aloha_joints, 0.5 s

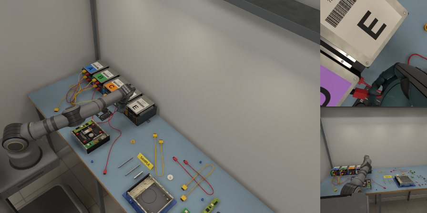R joints 28 74 58 38 144 -87 -75, 615 -6 79, 8 81 -58, -23 -55 -80, 0, tips 12 31 90, 17 41 91, 5 37 54. Torso joints 564. Base. Camera -29 -872 1203, 54 44 -72, 71 -70 10
[0.483, 1.298, 1.009, 0.669, 2.512, -1.521, -1.305, 0.00, 0.012, 0.031, 0.090, 0.017, 0.041, 0.091, 0.005, 0.037, 0.054, 0.564, 0.000, 0.000, 0.000]

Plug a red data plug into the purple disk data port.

[0.521, 1.267, 1.011, 0.753, 2.525, -1.455, -1.173, 0.00, 0.016, 0.036, 0.088, 0.018, 0.036, 0.088, 0.005, 0.037, 0.054, 0.564, 0.000, 0.000, 0.000]
